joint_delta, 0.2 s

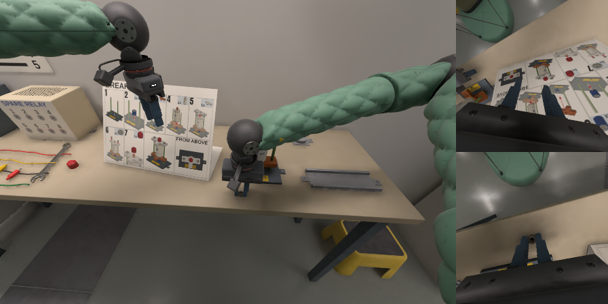R joints 104 41 -106 141 -89 78 -70, 465 -77 14, 0 0 -100, 19 98 0, 16. L joints 122 49 -103 124 113 -88 23, 597 164 213, 0 0 -100, 76 65 0, 42. Torso joints 484. Camera 146 -7 453, 76 -7 -64, -9 -100 0

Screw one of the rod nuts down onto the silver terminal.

R504500499500503499499484
